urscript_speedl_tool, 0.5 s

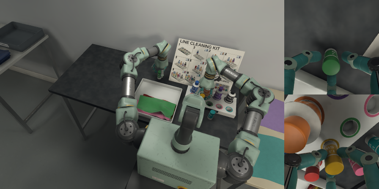R 379 872 724, -6 99 -16, -11 -17 -98, 23, tips 0 -17 145, 18 9 146, -19 9 146. L 132 889 964, 0 99 14, 78 -8 62, 41, tips 0 29 146, 25 -15 146, -25 -14 146. Base. Camera 946, 0 76 65, 100 0 0

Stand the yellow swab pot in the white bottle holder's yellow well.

speedl(in_tool([0.000, -0.002, 0.005, 0.01, -0.01, 0.00]), a=5) # right
rq_move(240) # right
set_thumb([0.000, 0.000, 0.000]) # right
set_index([0.000, 0.000, 0.000]) # right
set_middle([0.000, 0.000, 0.000]) # right
speedl(in_tool([0.000, 0.000, 0.000, 0.00, 0.00, 0.00]), a=5) # left
rq_move(180) # left
set_thumb([0.000, 0.000, 0.000]) # left
set_index([0.000, 0.000, 0.000]) # left
set_middle([0.000, 0.000, 0.000]) # left
set_base([0.000, 0.000, 0.000])
